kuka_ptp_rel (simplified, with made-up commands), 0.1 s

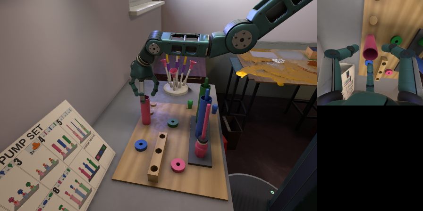R joints -21 37 55 -16 -55 -154, 614 175 163, 0 0 -100, -100 0 0, 64, tips 0 -40 153, 35 20 152, -35 20 153. Torso joints 840. Base. Camera 216 686 549, 44 -70 -56, -85 -52 -2

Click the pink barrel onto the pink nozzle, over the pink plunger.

PTP_REL {A1 0.04, A2 -0.11, A3 -2.05, A4 -0.66, A5 2.45, A6 0.98}
GRIP(55.2)
SET_thumb({thumb_x 0.0, thumb_y 2.5, thumb_z 0.0})
SET_index({index_x -1.3, index_y -0.7, index_z 0.0})
SET_middle({middle_x 2.1, middle_y -1.2, middle_z 0.0})
